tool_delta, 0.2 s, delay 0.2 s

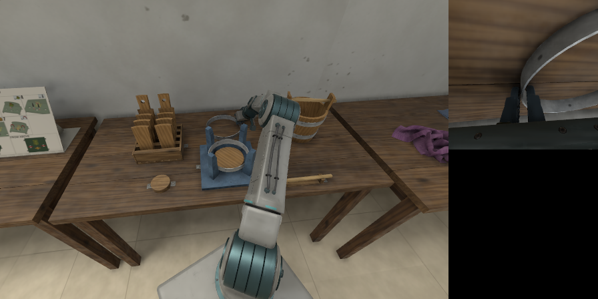R 86 659 874, -29 82 50, -92 -10 -38, 10. Base. Camera 678, 0 71 70, 100 0 0

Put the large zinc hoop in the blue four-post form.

R499502489500500500490
